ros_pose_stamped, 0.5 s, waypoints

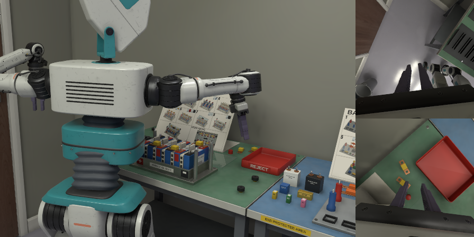R 533 -484 914, 7 -23 -97, -95 -30 1, 40. L 300 431 1028, 0 0 -100, 30 -95 0, 22. Base. Camera -1157 -537 1399, 95 21 -24, 22 -97 3
right_pose: {position: {x: 0.5331, y: -0.4837, z: 0.9144}, orientation: {x: 0.802, y: -0.585, z: 0.095, w: 0.075}}
right_gripper: {position: 0.0399}
left_pose: {position: {x: 0.2999, y: 0.4312, z: 1.0276}, orientation: {x: 0.989, y: 0.150, z: 0.001, w: 0.000}}
left_gripper: {position: 0.0221}
base: {forward: 0.0000, left: 0.0000, turn_left: 0.000}

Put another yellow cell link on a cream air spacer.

right_pose: {position: {x: 0.6031, y: -0.5307, z: 0.8777}, orientation: {x: 0.947, y: -0.304, z: 0.100, w: 0.032}}
left_pose: {position: {x: 0.2998, y: 0.4309, z: 1.0272}, orientation: {x: 0.989, y: 0.151, z: 0.001, w: 0.000}}
base: {forward: -0.0001, left: 0.0000, turn_left: 0.000}
